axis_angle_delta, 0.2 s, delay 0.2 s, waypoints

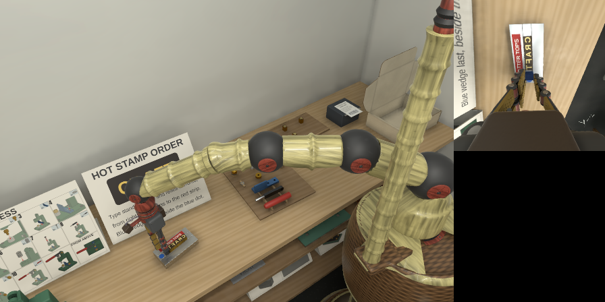R 347 748 74, -7 -3 -100, -92 -38 8, 19. Base. Camera -419 681 1113, 72 -20 -66, -34 -94 -9

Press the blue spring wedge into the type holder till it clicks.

position: 0.1 -0.3 -1.0; rotation: -0.23 0.04 0.97 0.6; gripper: 0.0
base: 0.0 0.0 0.0
